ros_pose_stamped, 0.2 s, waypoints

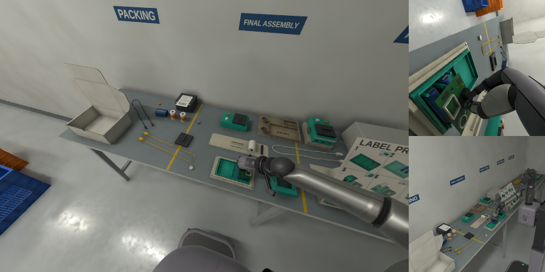R 449 -56 63, 42 0 -91, 1 100 1, 2, tips 12 28 104, 13 48 106, 6 37 53, -8 36 47. Base. Camera 124 21 621, 61 19 -77, 30 -95 0
pose: {position: {x: 0.4485, y: -0.0561, z: 0.0634}, orientation: {x: 0.006, y: 0.977, z: 0.001, w: 0.215}}
gripper: {position: 0.0025}
thumb: {thumb_x: 0.0122, thumb_y: 0.0278, thumb_z: 0.1044}
index: {index_x: 0.0132, index_y: 0.0482, index_z: 0.1059}
middle: {middle_x: 0.0058, middle_y: 0.0375, middle_z: 0.0529}
ring: {ring_x: -0.0083, ring_y: 0.0358, ring_z: 0.0470}
base: {forward: 0.0000, left: 0.0000, turn_left: 0.000}

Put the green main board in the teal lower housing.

pose: {position: {x: 0.4481, y: -0.0547, z: 0.0618}, orientation: {x: 0.022, y: 0.978, z: 0.015, w: 0.208}}
gripper: {position: 0.0000}
thumb: {thumb_x: 0.0156, thumb_y: 0.0500, thumb_z: 0.0957}
index: {index_x: 0.0177, index_y: 0.0259, index_z: 0.0958}
middle: {middle_x: 0.0058, middle_y: 0.0370, middle_z: 0.0531}
ring: {ring_x: -0.0083, ring_y: 0.0354, ring_z: 0.0474}
base: {forward: 0.0000, left: -0.0001, turn_left: 0.000}
